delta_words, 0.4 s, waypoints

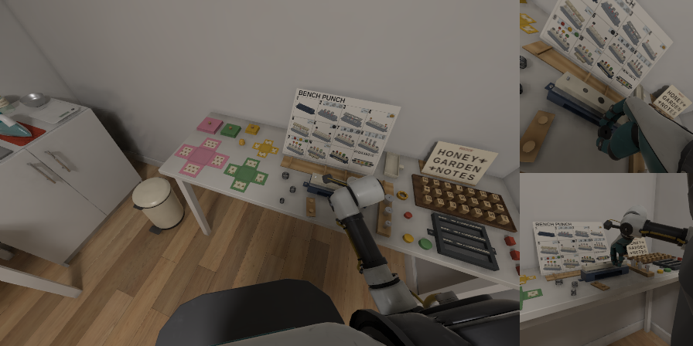R 313 639 405, 0 100 0, 45 0 89, 20, tips 15 29 125, 23 64 125, 7 66 126, -10 41 57, -21 40 52. Base. Camera 1517, 0 77 64, 100 0 0

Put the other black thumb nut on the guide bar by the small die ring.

R left 46 up 28 away 58 ccw 19 close 15t500512497i499497499m499494498r499501499l500501499 B500500500
